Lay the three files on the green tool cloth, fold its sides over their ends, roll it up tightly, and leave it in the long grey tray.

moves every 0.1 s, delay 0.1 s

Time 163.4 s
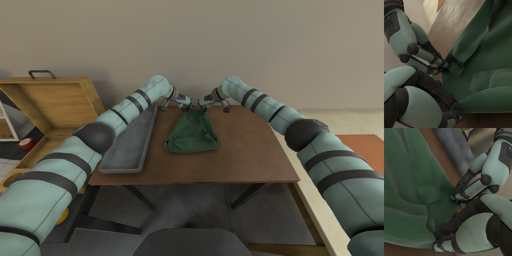C549 R514609377500596527402495518000t512532606i519542606m504540607e574566301 L491609378501596527402505483001t513467603i518454604m504453604e432569301 E500539

Lt500498500
Li500501500m500501500
hold
R500498498 Li500502500
Lt500498499m500502500
R500497498
Lt500497499i500502499
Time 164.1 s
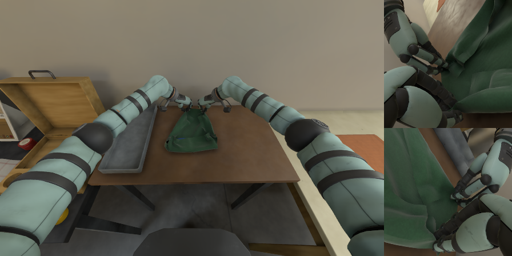C549 R514609377500596527402495518000t512532606i519542606m504540607e574565300 L491609378501596527402505483000t513467603i518454605m503454605e432569301 E500539

hold
Li500502499
hold
R500495497 L498495497
R502490495 L496489495
R504482492 L493480491
R506472488 L488471487e479489499
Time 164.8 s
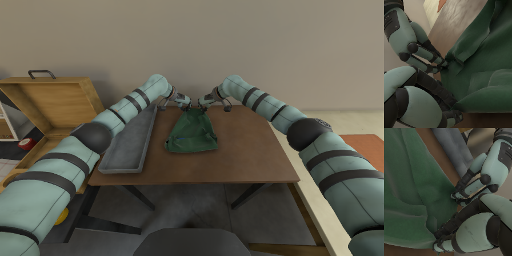C549 R515606376500596527402495518000t512532606i519542606m504540607e577564300 L490606377501596527402505483000t513467603i518454605m503454605e428568301 E500539

R506466483m500492496 L486465483t500496499
R504464478 L488463478t500496499i499503499m500502499
R502466474 L491465473t500494499i499504499
R500468470 L493467469t501493498i499506498m500503499
R497472466t503520493 L495471466t501492497i500507498m500503499
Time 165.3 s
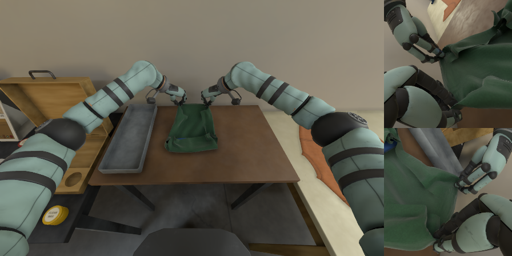C549 R517590367500596527402495518000t511533606i519542606m502539606e587557298 L484590368501596527402505483000t513466603i517454605m503455605e415563299 E500539

R496475462m502495497 L496475462t501490496i500508497m500504499
R496480460 L497480459
R497485458e516486491 L497484457i499508497
R497490457 L497489457
R498495456 L498495456
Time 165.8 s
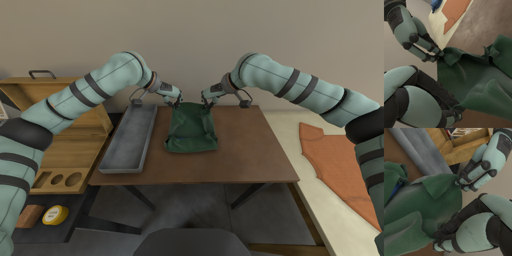C549 R515578344500596528402495518000t512533606i519542606m503539606e601547291 L482577345500596528402505483000t513465603i517455605m503457605e399556292 E500539

R499501456 L499501455t501489496i500509497
R499507457 L500507456
R499513458 L500512458
R500519461 L500518460m501503499
R500524464 L500524464m501503498
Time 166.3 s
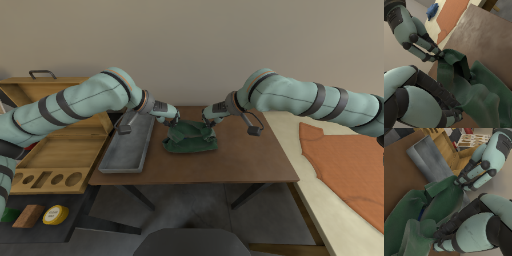C549 R515582321500596528402495518000t512533606i519542606m503539606e608547286 L481582321501596527402505483000t513466604i518456605m503457605e390557285 E500539

R500528468 L500529468
R499532473 L500533472
R499536478 L500536478
R500538484 L501538484499500500500
R500538489 L501538490t500492498i499506498m500502500
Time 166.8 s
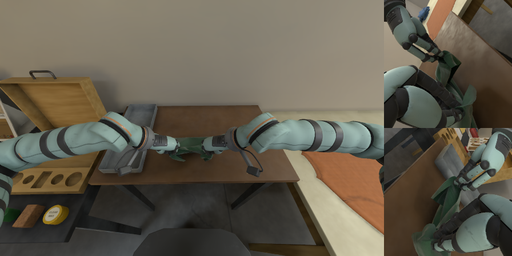C549 R515598307500596527402495518000t512533606i519542606m503539606e610557283 L481598307501596527402505483000t513466604i518456605m504458604e387567280 E500539

R500532493 L500532493t500496499i499504499m500501500
R500522496 L500522495
R500512497 L500512497t500495498
L500504499m500502499
R500499499
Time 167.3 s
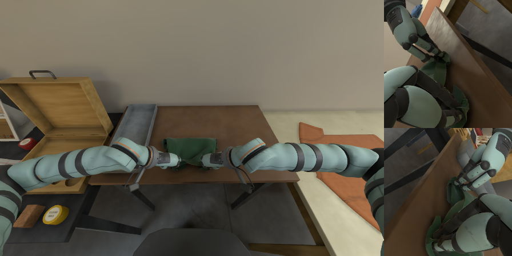C549 R515614304500596527402495518000t512533606i519542606m503539606e610569280 L481614304501596526402505483000t513466604i518455606m504457605e387578275 E500539

hold
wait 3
R500499500
L500498500
hold
hold
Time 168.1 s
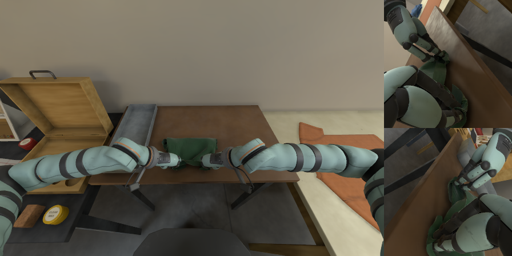C549 R515614304500596527402495518000t512533606i519542606m503539606e610569280 L481614304501597526402505483000t513466604i518456606m504458605e387578275 E500539

hold
Rt502517494i498490496m500496497 Lt500496499i500503499m499500500
Rt502505497i499500499m500506499 Lt500503500i500496500m499493501
Rt501492499i500512501m500514500 L500499499t500511501i500486501m500486501
Rt501487499i499512499m500517500 Lt500513501i500487500m500488500
Rt501485499i499516499m501514499 Lt500511500i500490499m500490500
Rt500491500i499509500m500508500 Li500496499
Ri500505500 Lm500497500
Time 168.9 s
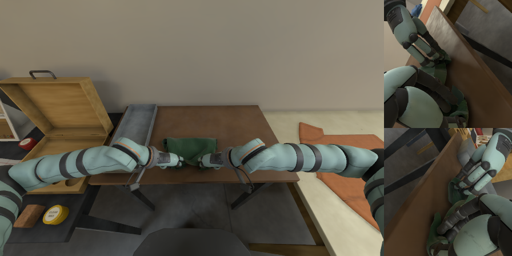C549 R515614304500596527402495518019t513523605i518554605m503555605e610569280 L481614304501597526402505483021t513478605i518443606m503444605e387578275 E500539

Rt500499500
hold
hold
R500497498t500496500i500504500m500504500 L500497498t500504500i500496500m500496500
R500495497 L500494496
R500488496498500500500t500497500 L500487495498500500500
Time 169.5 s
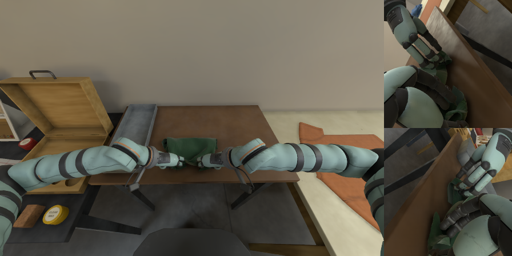C549 R515614304500596527402495518030t513518604i518561605m503560606e610569280 L481613304501597526402505483029t513482604i518440605m503440605e387578275 E500539

R500479494496500500500 L500478494496500500500
R505475497494501500500 L500474497494497500500t500505500i500495500m500495500
R513474503492503500500 L500476502493493499500t500510500i500490500m500490500
R523477510492505501500t500495500i500505500m500505500 L500482507493489499500t500515500i500485500m500485500
R533484515494507501500t500489500i500510500m500511500 L500489510495485499500t500517500i500485500m500483500
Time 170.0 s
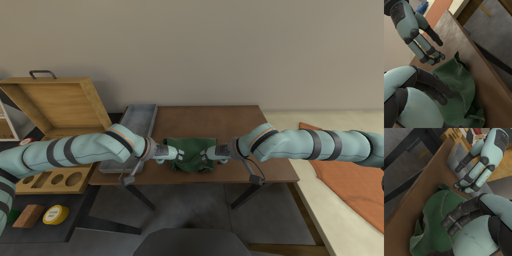C549 R520601305500599515403497523036t513515604i518564605m503563606e615555279 L481602304500599515404504473051t513492604i518428605m503428605e387568280 E500539

R540489518495509501500t500484500i500515500m500515500 L501494511497483498500t500516500i500486500m500482500
R543491519495510501500t500482500i500517500m500517500 L500496512498482498500t500513499i500490500
R544492520495509500500t500484499i500514500m500517500 L499496512498482499500i500493499
R543492520496509500500t500489498 L499496512497482499500e508502507
R542492519496510500500i500505499 L499497513497482499500
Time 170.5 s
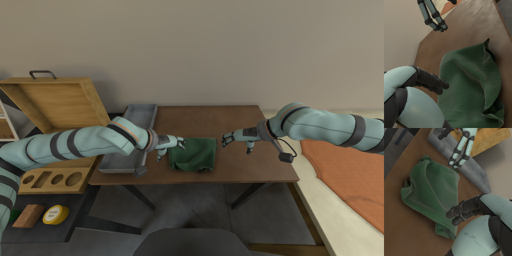C549 R541597314500600506408498538079t512493604i518586605m503586606e624547266 L481600310498600510417504445081t513510603i518413605m503411606e389567282 E500539

R540492518496509500500 L500497512498482499500
R533493515496507500500 L500496512498482499500i500499500
R523495510498505500500 L499496512497482498500
R513496506499503500500 L499496512497483498500
L500497512498483499500
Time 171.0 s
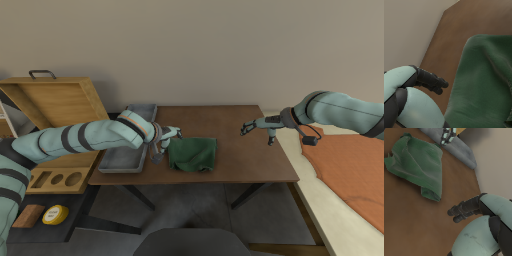C549 R560594323499600500414500551081t512490603i518589604m503589606e627541257 L481599318499600502444501417081t513510603i518412605m503411606e394566287 E500539

R500499499 L502499512499482499500
L506502511500482499500
L510504511500482500500
L513506510501482500500
L514507509501482500500
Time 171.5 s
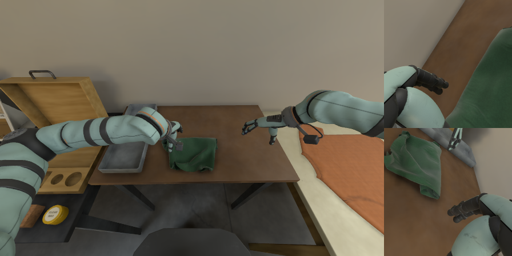C549 R560594323500600500414500551081t512490603i518589604m503589606e628541257 L484600324500600501472500404081t513510603i518412605m503411606e402565293 E500539

R499498499 L513506509501483499500
L511505508502486499500
L507503505501490500500
L503501502501494500500
hold
